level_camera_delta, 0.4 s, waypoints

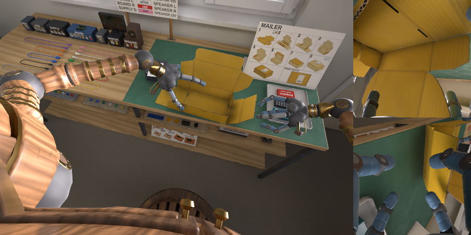R 423 716 449, -77 58 26, -16 -57 80, 79, tips 0 -49 179, 50 0 179, 0 49 179, -49 1 179. L 44 696 610, 65 75 13, -75 59 30, 195, tips 0 111 177, 117 0 175, 0 -111 178, -113 0 177. Base. Camera 1543, 0 86 52, 100 0 0

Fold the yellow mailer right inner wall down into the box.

R500506501500500499501t500500500i500499500m500500500r500500500 L503506499499501495500t500502500i495500502m500500500r501499500
